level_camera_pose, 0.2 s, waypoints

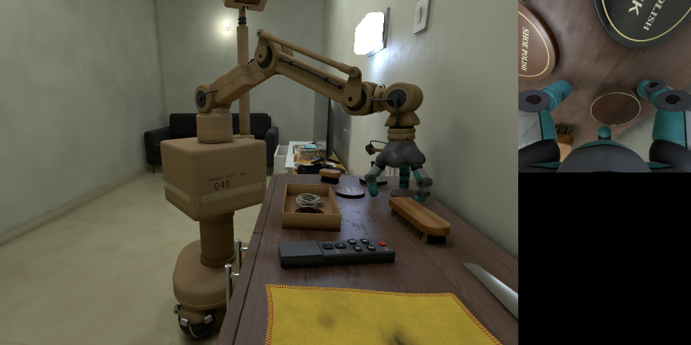R 342 223 666, 4 100 -8, 99 -5 -12, 96, tips 0 -58 119, 50 29 120, -50 29 120. Camera 1027, 0 26 97, 100 1 0
R586556416504600492599495488096t500500500i500500500m500500500

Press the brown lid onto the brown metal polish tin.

R586555416504600492599495488096t500500499m499500500
